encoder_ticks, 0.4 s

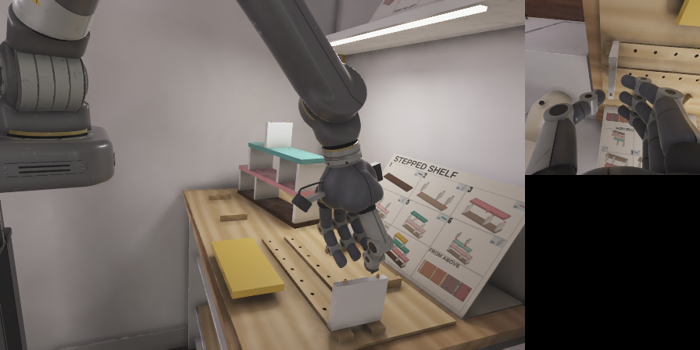R joints 71 42 39 110 -55 28 -90, 533 -365 158, 30 -12 -95, 16 98 -7, 23, tips 0 -24 176, 30 22 178, 0 22 178, -30 22 178. Torso joints 860. Base. Camera 122 -715 419, 48 84 -25, 88 -48 6
2859,2526,2488,3298,1419,2365,1019,23,0,-24,176,30,22,178,0,22,178,-30,22,178,860,0,0,2048

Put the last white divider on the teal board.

2855,2525,2479,3297,1412,2357,1026,23,0,-24,176,30,23,178,0,22,178,-30,22,178,860,0,0,2048
